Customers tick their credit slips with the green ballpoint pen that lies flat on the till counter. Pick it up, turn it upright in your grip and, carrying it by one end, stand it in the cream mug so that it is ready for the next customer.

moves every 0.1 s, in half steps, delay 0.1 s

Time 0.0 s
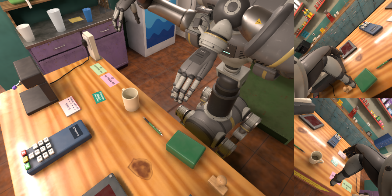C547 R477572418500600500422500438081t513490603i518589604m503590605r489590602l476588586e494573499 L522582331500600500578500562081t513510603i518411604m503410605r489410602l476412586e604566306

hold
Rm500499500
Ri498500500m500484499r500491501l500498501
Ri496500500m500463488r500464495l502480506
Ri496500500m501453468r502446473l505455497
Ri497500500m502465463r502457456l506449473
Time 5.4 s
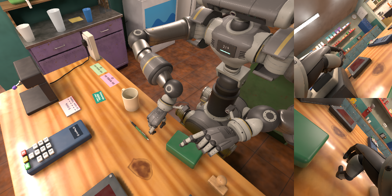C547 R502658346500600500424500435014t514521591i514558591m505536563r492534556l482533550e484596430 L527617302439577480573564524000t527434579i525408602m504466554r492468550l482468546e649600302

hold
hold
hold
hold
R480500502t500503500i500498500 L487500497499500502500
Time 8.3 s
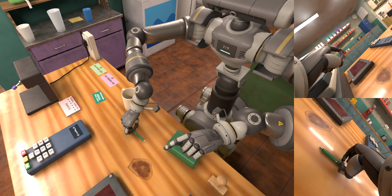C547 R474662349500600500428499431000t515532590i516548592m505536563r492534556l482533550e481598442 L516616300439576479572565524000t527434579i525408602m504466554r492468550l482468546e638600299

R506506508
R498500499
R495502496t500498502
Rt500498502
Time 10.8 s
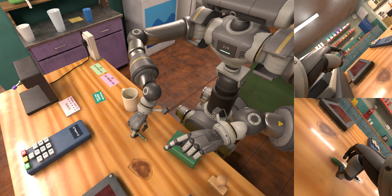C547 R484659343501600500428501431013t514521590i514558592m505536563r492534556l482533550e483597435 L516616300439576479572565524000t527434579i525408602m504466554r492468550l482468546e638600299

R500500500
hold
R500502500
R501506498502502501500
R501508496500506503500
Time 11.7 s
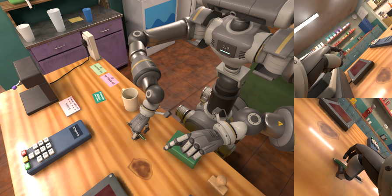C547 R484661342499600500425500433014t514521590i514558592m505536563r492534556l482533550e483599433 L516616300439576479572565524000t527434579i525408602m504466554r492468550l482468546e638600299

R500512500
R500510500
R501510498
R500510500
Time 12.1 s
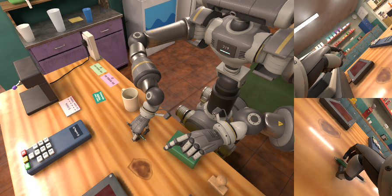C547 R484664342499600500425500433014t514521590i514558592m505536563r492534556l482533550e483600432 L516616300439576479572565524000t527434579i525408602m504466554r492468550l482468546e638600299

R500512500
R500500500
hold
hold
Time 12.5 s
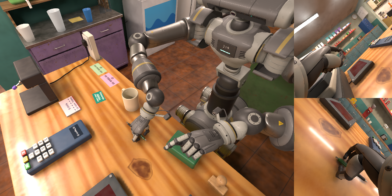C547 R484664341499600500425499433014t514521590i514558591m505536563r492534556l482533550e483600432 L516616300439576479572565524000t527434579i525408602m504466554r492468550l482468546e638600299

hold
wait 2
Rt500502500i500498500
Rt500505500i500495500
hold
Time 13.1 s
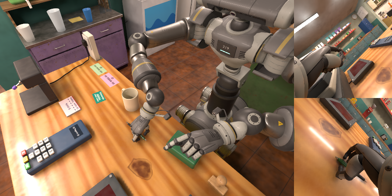C547 R484664341499600500425500433012t514522590i514557592m505536563r492534556l482533550e483600432 L516616300439576479572565524000t527434579i525408602m504466554r492468550l482468546e638600299

Ri501495500
Rt500502500i501495500
Ri501495500
Rt500502500i500495500
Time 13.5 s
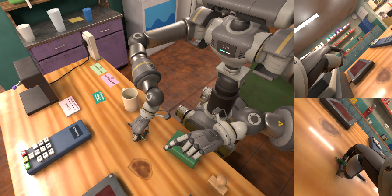C547 R484664341499600500425500433005t515526591i515551592m505536563r492534556l482533550e483600432 L516616300439576479572565524000t527434579i525408602m504466554r492468550l482468546e638600299

Rt500502500i500495500
Rt500503500i500495500
Rt500500499i500499499
Rt501503498i501497498m500500498r500500498l501500499
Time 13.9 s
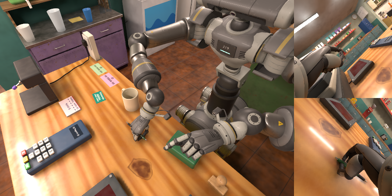C547 R484664341499600500425500433001t514527591i515547592m505536563r492534556l482533550e483600432 L516616300439576479572565524000t527434579i525408602m504466554r492468550l482468546e638600299

Rt501506496i501495496m500500497l501500498
R500502500r500500497
Rt500507497i501494497m500500497l500500498
Rm500500497r500500498l500500498
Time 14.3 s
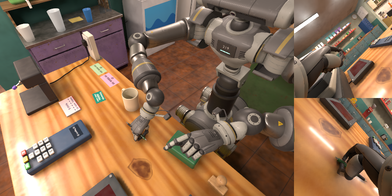C547 R484664341499600500425500433000t515528589i516546591m505536560r492534553l482533548e483601432 L516616300439576479572565524000t527434579i525408602m504466554r492468550l482468546e638600299

Rr500500498
R500502500t501506498m500500497r500500498l501500498
hold
Rm500500497r500500498l500500498
hold
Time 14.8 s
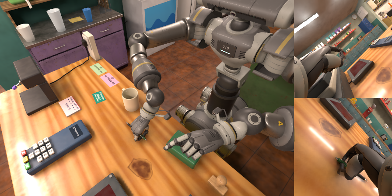C547 R484664341499600500425500433000t515528590i516546591m505537555r492534550l482533545e483601432 L516616300439576479572565524000t527434579i525408602m504466554r492468550l482468546e638600299

hold
Rm500501499r500501498l500501499
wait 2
R500494500
R500486500
R499470502497504497500i501494497m500500499r499501499l500501499
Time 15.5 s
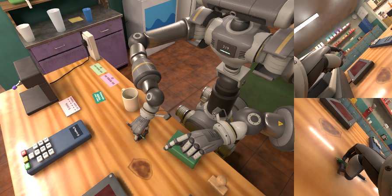C547 R484664341499600500425500433001t515529590i516546591m505537553r492534548l482534544e483600432 L516616300439576479573564524000t527434579i525408602m504466554r492468550l482468546e638600299

R499454502494508495500
R497432503489512494500
R497418503488516493500
R496406505486518491500
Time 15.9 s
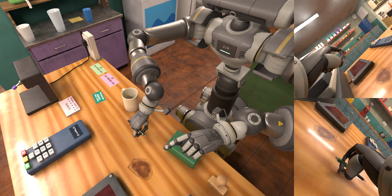C547 R484652342503600494421499439001t515528590i516546591m505537552r491535547l482535543e482595436 L516616300439576479572565524000t527434579i525408602m504466554r492468550l482468546e638600299

R494404508486520491500 L499500504
R493402512486520491500 L495502522
R491402514485520493500 L489506545
R490402515484520492500 L481510573
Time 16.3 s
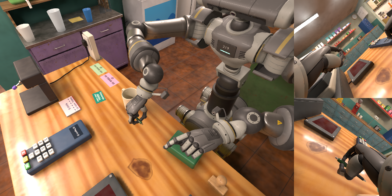C547 R483632343508598483413499451001t515528590i516546591m505537552r491535547l482535543e482587441 L516616303439576479572565524000t527434579i525408602m504466554r492468550l482468546e636601299

R489404517485520490500 L475512593
R490410515486518491500 L473514605e430516497
R491420514489514494500 L473514608e419516501
R494440511491510495500 L472510606e410518506
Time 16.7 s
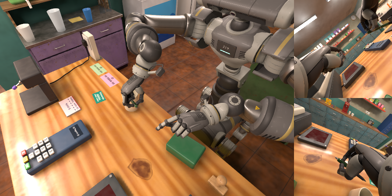C547 R481612346510595471407499464001t515528590i516546591m505537552r491535547l482535543e482580445 L510619323439576479572565524000t527434579i525408602m504466554r492468550l482468546e621605298

R495460506495508496500 L469510607e400520514
R496480502497506497500 L466508607e391518522
L466504607e388516532
L465500606e386514541
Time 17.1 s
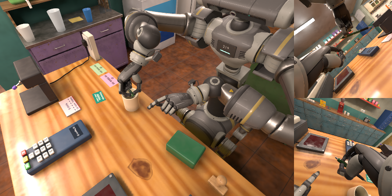C547 R480604347511594467405500469001t515528590i516546591m505537552r491535547l482535543e482578446 L504620346439576479572565524000t527434579i525408602m504466554r492468550l482468546e599609303

L462492603e388506548
L458480592e397494552
L458466577e411484551
L467464556e437480539
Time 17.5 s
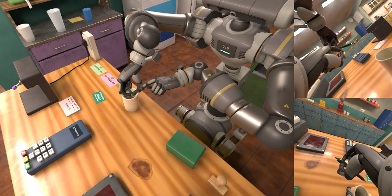C547 R480604347511594467405500469001t515528590i516546591m505537552r491535547l482535543e482578446 L495617366439576479573565524000t527434579i525408602m504466554r492468550l482468546e577608313

L478474533
L489486514
L496494505
hold
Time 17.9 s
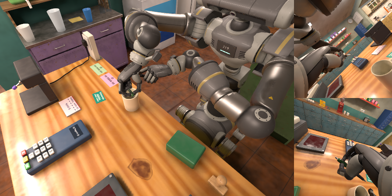C547 R480604347511594467405500469001t515528590i516546591m505537552r491535547l482535543e482578446 L491613373439576479573564524000t527434579i525408602m504466554r492468550l482468546e571606317

hold
L475502490503500500500
L453504482
L453516482
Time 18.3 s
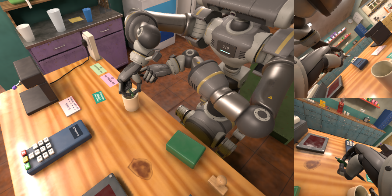C547 R480604347511594467405500469001t515528590i516546591m505537552r491535547l482535543e482578446 L487613371439577480573564525000t527434579i525408602m504466554r492468550l482468546e571606318

L467530483e502510501
L485550480e514522493
L503568471e527536486
L514576457e543540476
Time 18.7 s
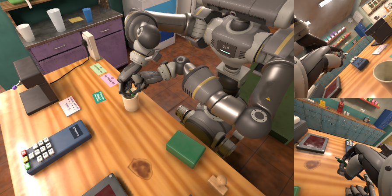C547 R480604347511594467405500469001t515528590i516546591m505537552r491535547l482535543e482578446 L482621367439577480573564525000t527434579i525408602m504466554r492468550l482468546e573611317

L519568446e553534471
L520550441e555522471
L519534446e551512472
L511518465
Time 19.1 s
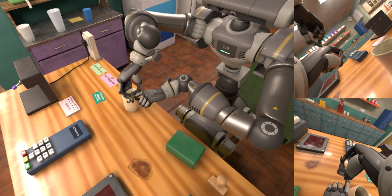C547 R480604347511594467405500469001t515528590i516546592m505537552r491535547l482535543e482578446 L486633356439577480573564525000t527434579i525408602m504466554r492468550l482468546e585616311

L505508488
Rt501505498i501495497r500501500
Rt500503499i500497498m500500501l500500501
Rm500500502r500500501l501499501 L503498503
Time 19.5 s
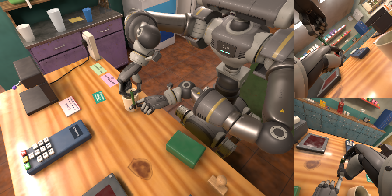C547 R480604347511594467405500469001t515528590i516546592m505537552r491536547l482535543e482578446 L487635353439577480573564525000t527434579i525408602m504466554r492468550l482468546e586617310

Ri501497498m500500503r500499502l501499502 L514492517
L533486532
L559486520
R500500503 L579486490e554490472
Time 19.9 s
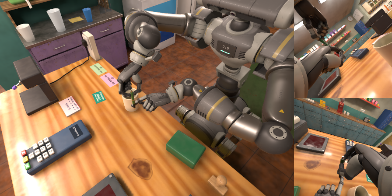C547 R480604347511594467405500469002t515528591i516546592m505537555r491535549l482534545e482578446 L491633358439577480573564525000t527434579i525408602m504466554r492468550l482468546e588617309

R499500517 L573484449e583476459
R494500536497500500500 L556478422e600468458
R489502551493500499500 L547476409e607466464
R487504557494498498500 L541476409e605468473
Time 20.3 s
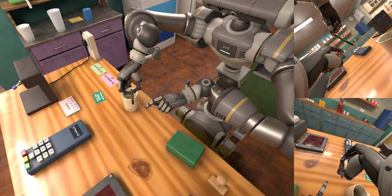C547 R479604352511593466405500469002t515528591i516546592m505537555r491535549l482534545e481579454 L506629346439577480573564525000t527434579i525408602m504466554r492468550l482468546e608611301

R488506558494498498500 L534480424e584474483
R487506559494500498500e501508568 L523486447e559480492
R486508558494500498500 L512494473
R487508557496500499500
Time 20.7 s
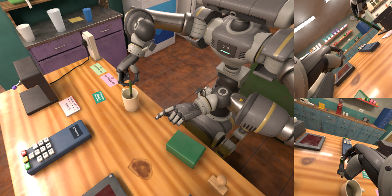C547 R476605365513592462405500468002t515528591i516546592m505537555r491535549l482534545e481582468 L512626331439577480573564525000t527434579i525408602m504466554r492468550l482468546e621607299

R488512558496500499500
R488512555494500498500 L500500500
R490510546496500499500
R493508533497500500500
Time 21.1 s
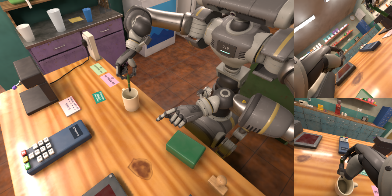C547 R474607375514590458405499468002t515528591i516546592m505537555r491535549l482534545e483585479 L513626331439577480573564525000t527434579i525408602m504466554r492468550l482468546e621607299

R496504517
hold
hold
hold
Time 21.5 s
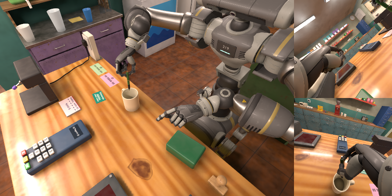C547 R473608380513589457405499468002t515528591i516546592m505537555r491535549l482534545e484586484 L513625331439577480573564525000t527434579i525408602m504466554r492468550l482468546e621607299

R500518497
R500540497
R500562497
R500574497
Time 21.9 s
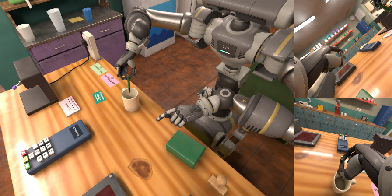C547 R473616379513589457405499468002t515528591i516546592m505537555r491535549l482534545e484589484 L513626331439577480573564525000t527434579i525408602m504466554r492468550l482468546e621607299

R500578497
R500574500e501522506
R500560500
R500542500
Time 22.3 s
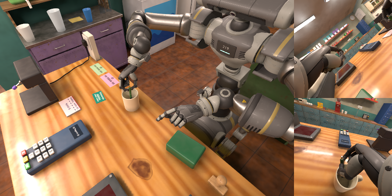C547 R473630379513589457405499468002t515528591i516546592m505537555r491535549l482534545e484594485 L513625331439577480573564525000t527434579i525408602m504466554r492468550l482468546e621607299

R500530500
R500522500
hold
hold
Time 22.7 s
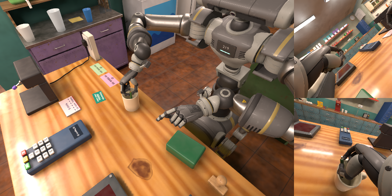C547 R473636379513589457405499468002t515528591i516546592m505537555r491535549l482534545e484597485 L513625331439577480573564525000t527434579i525408602m504466554r492468550l482468546e621607299

R500500500
hold
Rt501502499i500498499r500500501
Rt500501500i500499500r500500501
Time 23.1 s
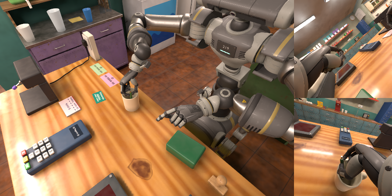C547 R473636379513589457405499468002t515528591i516546592m505537555r491535549l482534545e484597485 L513625331439577480573564525000t527434579i525408602m504466554r492468550l482468546e621607299

Rt500499500i500501500r500500499
Rr500500499
Rt500499500
Rt500499500i500501500
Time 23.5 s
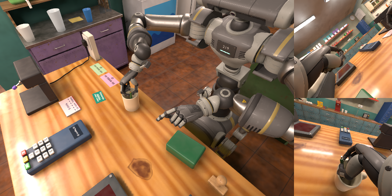C547 R473636379513589457405499468003t515527591i516548592m505537555r492535549l482534545e484597485 L513625331439577480573564525000t527434579i525408602m504466554r492468550l482468546e621607299

Rt500496500i500503500
Rt499494500i499508500m500500502r500500502l500500501
Rt499491501i498511500m500499504r500499504l500499503
Rt499492500i498511500m500500505l500499503
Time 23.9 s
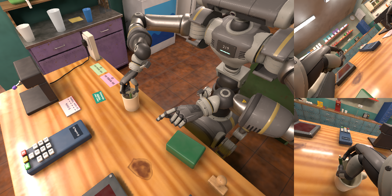C547 R473636379513589457405499468013t514520591i515555592m505537557r492534551l482534546e484597485 L513625331439577480573564525000t527434579i525408602m504466554r492468550l482468546e621607299

Rt500496500m500500504r500499504l500499503
Rm500500503r500500502
R500496500r500500502
R500478500l501500501
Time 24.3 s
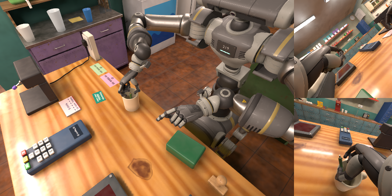C547 R473635379513589457405499468020t514517591i514562592m505537562r492534555l482533549e484596485 L513625331439577480573564525000t527434579i525408602m504466554r492468550l482468546e621607299

R502454501
R512428505
R526414509
R545416514
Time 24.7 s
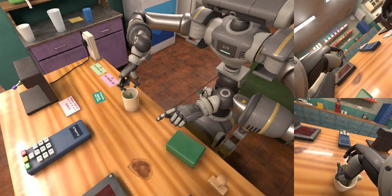C547 R476622380513589457405499468020t514517591i514562592m505537562r492534555l482533550e484592485 L513625331439577480573564525000t527434579i525408602m504466554r492468550l482468546e621607299

R556430517e505464509
R548450517
R534466512
R516484506
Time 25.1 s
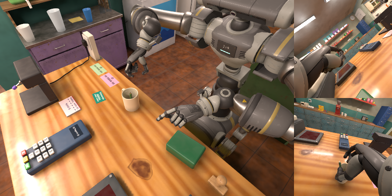C547 R485611383513589457405499468020t514517591i514562592m505537562r492534555l482533550e485587486 L513625331439577480573564525000t527434579i525408602m504466554r492468550l482468546e621607299

hold
R501500498
hold
hold
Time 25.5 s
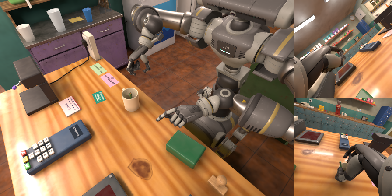C547 R486609383513589457405499468020t514517591i514562592m505537562r492534555l482533550e485586486 L513625331439577480573564525000t527434579i525408602m504466554r492468550l482468546e621607299

hold
hold
hold
hold
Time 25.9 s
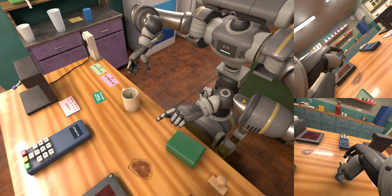C547 R486609383513589457405499468020t514517591i514562592m505537562r492534555l482533550e485586486 L513625331439577480573564525000t527434579i525408602m504466554r492468550l482468546e621607299

hold
hold
hold
hold
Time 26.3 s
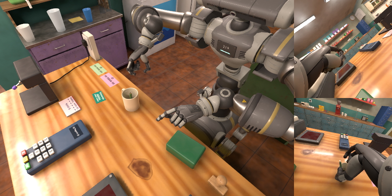C547 R486609383513589457405499468020t514517591i514562592m505537562r492534555l482533550e485586486 L513625331439577480573564525000t527434579i525408602m504466554r492468550l482468546e621607299

done
